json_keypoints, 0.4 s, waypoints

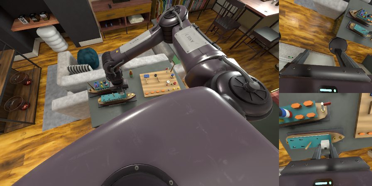R 426 -76 144, 0 0 -100, -34 -94 0, 25. L 348 385 499, 0 0 -100, 0 -100 0, 110. Base. Head -31 65. Camera 107 -30 745, 36 -23 -90, -52 -85 0
{"right": {"points": [425.3, -75.8, 263.8, 433.5, -54.9, 143.9, 418.1, -97.0, 143.8]}, "left": {"points": [348.2, 384.9, 619.0, 347.9, 319.7, 499.1, 348.0, 449.7, 498.9]}, "base": [0.0, 0.0, 0.000], "head": [-0.548, 1.127]}

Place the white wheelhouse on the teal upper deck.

{"right": {"points": [425.0, -77.8, 263.5, 432.4, -59.0, 143.5, 418.5, -97.0, 143.5]}, "left": {"points": [348.1, 384.4, 619.1, 348.0, 319.3, 499.2, 348.0, 449.3, 499.1]}}
